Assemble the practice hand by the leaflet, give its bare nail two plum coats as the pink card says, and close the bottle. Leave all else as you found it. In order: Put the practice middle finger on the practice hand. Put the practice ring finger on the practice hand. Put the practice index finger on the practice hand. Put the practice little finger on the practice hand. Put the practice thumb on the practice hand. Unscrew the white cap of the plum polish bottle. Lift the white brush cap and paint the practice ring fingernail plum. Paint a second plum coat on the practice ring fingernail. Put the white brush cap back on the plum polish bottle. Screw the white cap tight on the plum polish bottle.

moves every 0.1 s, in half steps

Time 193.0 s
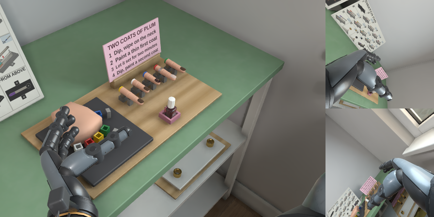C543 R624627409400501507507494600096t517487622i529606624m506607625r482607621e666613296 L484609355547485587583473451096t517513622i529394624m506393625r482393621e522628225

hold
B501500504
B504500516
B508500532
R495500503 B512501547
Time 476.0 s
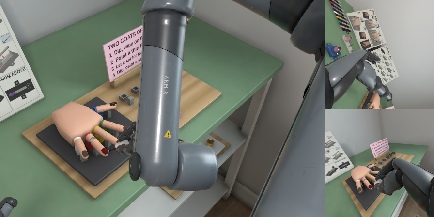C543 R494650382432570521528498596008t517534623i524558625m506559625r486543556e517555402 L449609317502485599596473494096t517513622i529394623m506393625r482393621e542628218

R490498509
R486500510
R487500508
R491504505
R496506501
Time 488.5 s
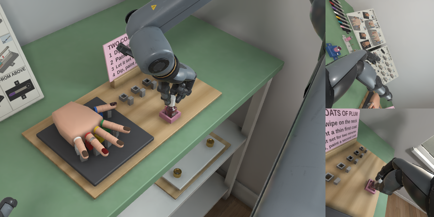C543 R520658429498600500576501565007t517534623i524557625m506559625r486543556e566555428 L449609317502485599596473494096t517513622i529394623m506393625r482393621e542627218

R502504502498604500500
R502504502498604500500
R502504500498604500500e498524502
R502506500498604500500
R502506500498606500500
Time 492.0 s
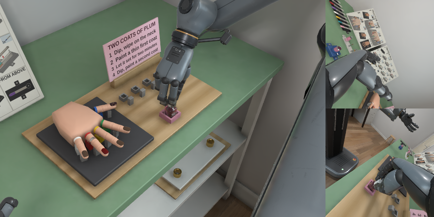C543 R521658428499600499451499413007t517534624i524557625m506558625r486543556e594559426 L449609317502485599596473494096t517513622i529394623m506393625r482393621e542628218

hold
R500500502500500500500
hold
R498502500
hold
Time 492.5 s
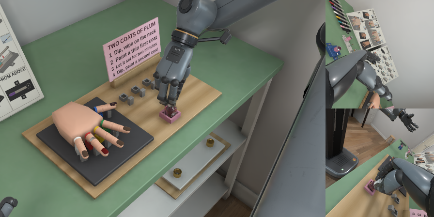C543 R521658428499600499451499413007t517534623i524557625m506558625r486543556e594559426 L449609317502485599596473494096t517513622i529394623m506393625r482393621e542628218

R500500500
hold
hold
hold
hold
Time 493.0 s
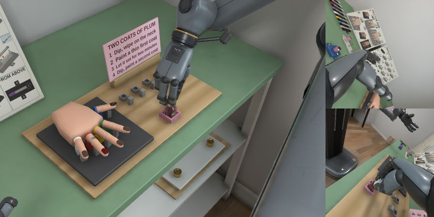C543 R521658428499600499451499413007t517534623i524557625m506558625r486543556e594559426 L449609317502485599596473494096t517513622i529394623m506393625r482393621e542628218

R500506498t501511497i500495498m500495498
R503510496500498502500t500501500i500499500m500499500
Rt500499500i500501500m500501500
R500508500500496500500t500499500i500502500m500502500
R500508500500486498500t500499499i500503500m500503500
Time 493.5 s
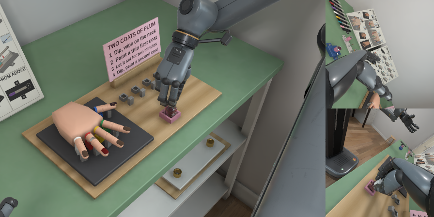C543 R521659428498600499452499412011t517531624i525558625m506559625r486543556e594559426 L449609317502485599596473494096t517513622i529394623m506393625r482393621e542628218

R500504502500472500500t500499500i500503500m500503500
R500500502500454500500t500493500i501509500m500509500r500499503
R502498502502436500500t500492500r500499505
R500498502502418500500t500495500r500500506
R499498504502402500500t500499500r500499505
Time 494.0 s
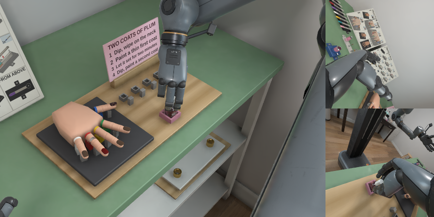C543 R521659429498600499501500400028t517524624i525568625m506569625r487542561e584563428 L449609317502485599596473494096t517513622i529394623m506393625r482393621e542628218

R499498506502396500500i500501500r500499505
R499498504502396500500t500501500r500499504e433502503
R498496502502396498500r500499503
R498496502502396498500
R498500502502396500500
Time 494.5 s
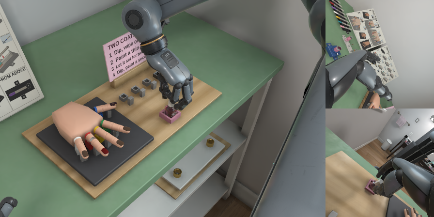C543 R521658429498600499579501438028t517525624i525569625m506569625r487540566e569564429 L449609317502485599596473494096t517513622i529394623m506393625r482393621e542628218

R498500502502396500500
R500498500502396500500
R498498498502396500500e492472497
R498498498504394501500
R498498498504396501500
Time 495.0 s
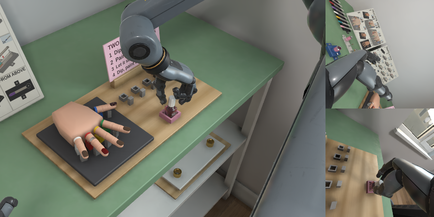C543 R520658429498600499591502542028t517525624i525569625m506569625r487540567e566558428 L449609317502485599596473494096t517513622i529394623m506393625r482393621e542628218

R498498498502396500500
R500500498500396500500
R500500498500398500500
R501498496502402502500e562474492
R501498496502412502500
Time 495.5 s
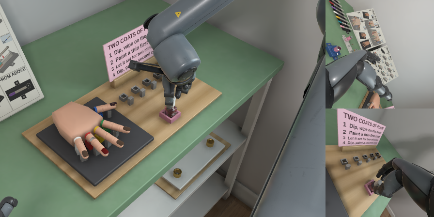C543 R520658429499600499525501597028t517525624i525569625m506569625r487540567e579551427 L449609317502485599596473494096t517513622i529394623m506393625r482393621e542628218

R501500496500430502500
R500500498500454502500
R500500500500472502500
R500500500500486500500
hold
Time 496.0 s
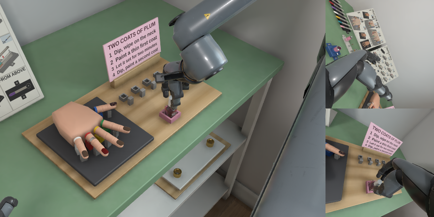C543 R520658429499600499474500597028t517525624i525569625m506569625r487540567e589549425 L449609317502485599596473494096t517513622i529394623m506393625r482393621e542628218

hold
R500498498t500503500i500497500m500496500
R499498496t500506500i500495500m500494500
Rm500494500
Rt500505500i500495500m500494500
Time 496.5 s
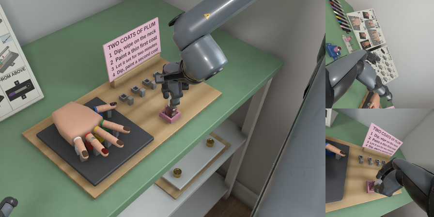C543 R520658428498600499474500597018t517529624i525564625m506564625r487540567e589549425 L449609317502485599596473494096t517513622i529394623m506393625r482393621e542628218

R500500500500502500500t500505500i500495500m500494500
Rt499505500i500495500m500494500
Rt499500500i499495500m500499499
R502500500500502500500i499495500
R500500500500512500500
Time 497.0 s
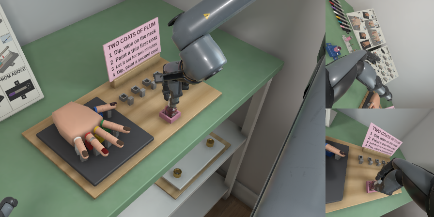C543 R520657428498600500475500597011t517531624i525558625m506560625r487540567e589549425 L449609317502485599596473494096t517513622i529394623m506393625r482393621e542628218

R500500500500528500500t501509498i500498499m500495499r500500499
R500502502500546500500t502515496i500497498m500493498r500500497
R500502502498562500500t502515496i500496498m500493498
R500502502498582498500t502514496i500494498m500492497r500500497e430514509
R500502502500596498500t502515495i499493497r500500497
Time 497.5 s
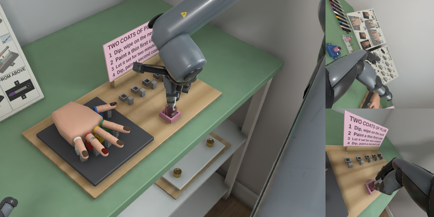C543 R520658428498600499526502597008t517534624i524558625m506559625r487540563e577552428 L449609317502485599596473494096t517513622i529394623m506393625r482393621e542628217

R500502502500602498500t502517494i499492497m500491496r500500497
R500502502498602498500r500500497
R502502502498600500500t502516495r500500497
R502502502498600500500e478520500
R502502502498600500500r500501498
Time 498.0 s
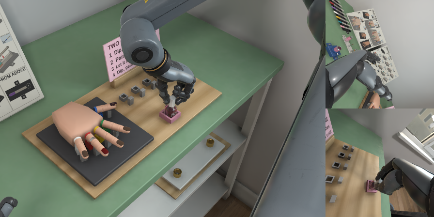C543 R520658429498600500591502541008t517534624i524557624m506559625r487540559e565559428 L449609317502485599596473494096t517513622i529394623m506393625r482393621e541628217

R502502500498602500500
R502504500498602500500
R502504500498600500500r500501499
R502504500498602500500
R502504498498598500500
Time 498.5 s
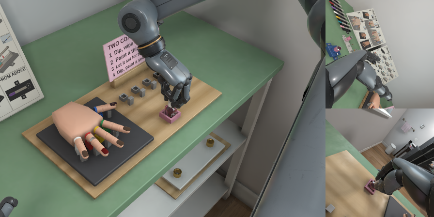C543 R520658429499600499585501448008t517534624i524557624m506559625r487542557e569564429 L449609317502485599596473494096t517513622i529394623m506393625r482393621e541628217

R502504498500586500500
R502504498500568502500e535494500
R502504498500546502500
R500504500500526502500
R500504500500512500500
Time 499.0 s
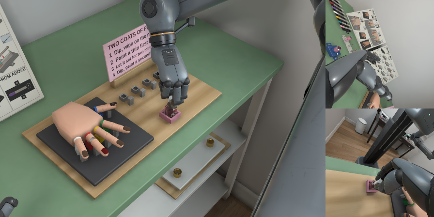C543 R521658429499600500535500406008t517534624i524557624m506559625r487542557e577564429 L449609317502485599596473494096t517513622i529394623m506393625r482393621e542628218

hold
hold
R500500500500500500500
hold
hold
